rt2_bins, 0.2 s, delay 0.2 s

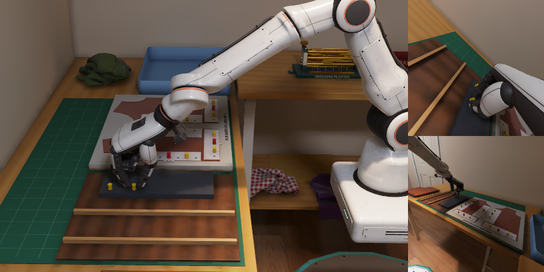R 739 106 44, 4 -12 -99, 100 0 4, 0, tips 21 50 177, 23 81 178, 9 62 105, -14 57 94, -30 55 84. Base. Camera 562 1293 785, 0 -89 -46, -100 0 1

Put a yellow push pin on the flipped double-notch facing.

0 129 128 131 128 128 128 255 128 128 128 128 128 128 128 128 125 128 128 125 128 129 125 128 128 128
